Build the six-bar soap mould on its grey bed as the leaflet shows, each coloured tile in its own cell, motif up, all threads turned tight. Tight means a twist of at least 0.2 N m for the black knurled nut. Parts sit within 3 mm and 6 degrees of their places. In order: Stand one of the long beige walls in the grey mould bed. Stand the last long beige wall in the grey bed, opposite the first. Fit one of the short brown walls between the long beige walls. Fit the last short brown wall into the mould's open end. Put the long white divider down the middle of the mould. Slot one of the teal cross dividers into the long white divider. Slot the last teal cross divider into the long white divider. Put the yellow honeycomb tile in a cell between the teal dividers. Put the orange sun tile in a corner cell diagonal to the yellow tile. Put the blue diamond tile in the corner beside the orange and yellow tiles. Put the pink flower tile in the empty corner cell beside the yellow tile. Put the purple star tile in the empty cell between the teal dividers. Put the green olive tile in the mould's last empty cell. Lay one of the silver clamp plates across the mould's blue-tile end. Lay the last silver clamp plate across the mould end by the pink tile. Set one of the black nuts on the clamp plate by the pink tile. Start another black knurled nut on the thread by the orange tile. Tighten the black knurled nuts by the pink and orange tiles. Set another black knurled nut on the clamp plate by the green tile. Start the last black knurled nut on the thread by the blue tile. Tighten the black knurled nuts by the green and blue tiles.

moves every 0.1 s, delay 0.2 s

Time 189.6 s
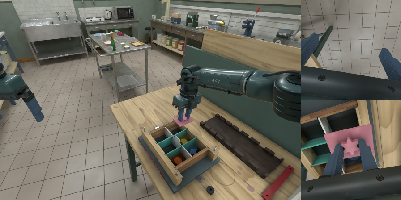C536 R534617369501600499589500546028e569542306 L404573325500600500400500502110e368522259 E500536

R498516502
R500511501
hold
hold
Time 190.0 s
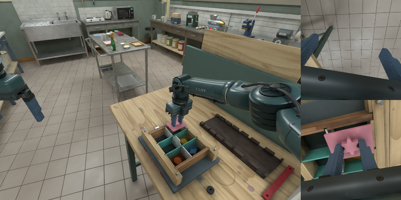C536 R529626370501600499587500549028e561548307 L404573325500600500400500502110e368522259 E500536

hold
hold
R500501499
R501503499
R501505499
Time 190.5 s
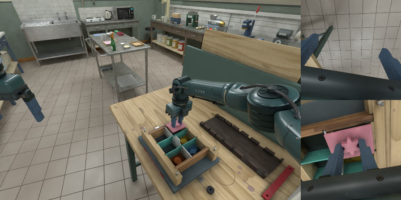C536 R529627370501600500587500549028e561549307 L404573325500600500400500502110e368522259 E500536

R501506500499499501500
R500507500
R500507499500500500500
R500506499
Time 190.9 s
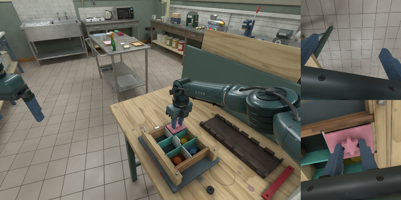C536 R530629370500600499587501549028e561550307 L404573325500600500400500502110e368522259 E500536

R500504500
hold
R500501501
hold
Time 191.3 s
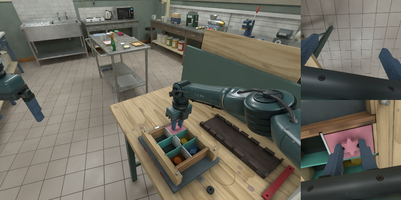C536 R530632370500600499587500549028e560552307 L404573325500600500400500502110e368522259 E500536

R500500500
hold
R500503500
R500508500
R500514500
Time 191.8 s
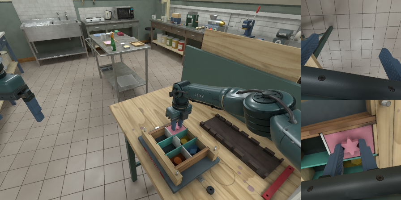C536 R530632370500600499587500549028e560552307 L404573325500600500400500502110e368522259 E500536

R500518500
R500518499
R500516499
R500511500
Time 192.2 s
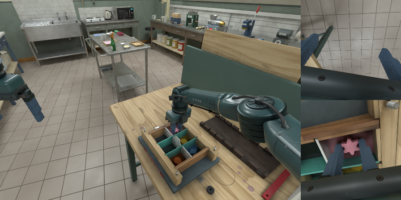C536 R530638370500600499587500549028e558556306 L404573325500600500400500502110e368522259 E500536

R499506500
hold
hold
R500501500500500500511
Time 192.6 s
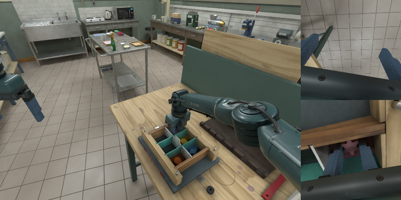C536 R530642370500600499587500549028e556559306 L404573325500600500400500502110e368522259 E500536

hold
hold
hold
R500499500
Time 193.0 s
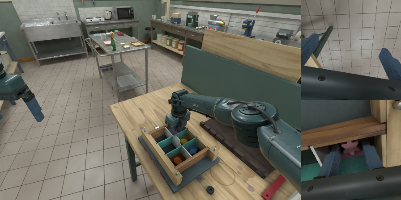C536 R530643370500600499587500549039e555559306 L404573325500600500400500502110e368522259 E500536

R501495500
R501490500
R500481500
R500473500
R501465500
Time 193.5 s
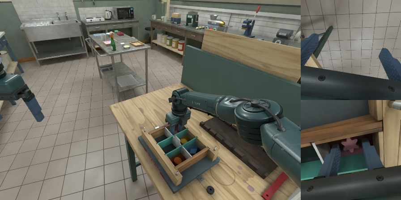C536 R530640370500600499587500549039e557558306 L404573325500600500400500502110e368522259 E500536

R500460499
R500456500
R500455500
R500456500
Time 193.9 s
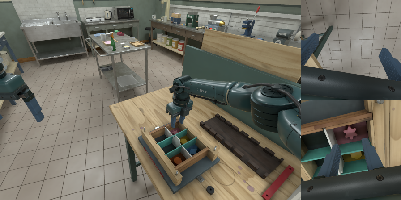C536 R530624370500600500587500549039e563548307 L404573325500600500400500502110e368522259 E500536

R500456500e502474500
R500456500
R500456500
R500456500
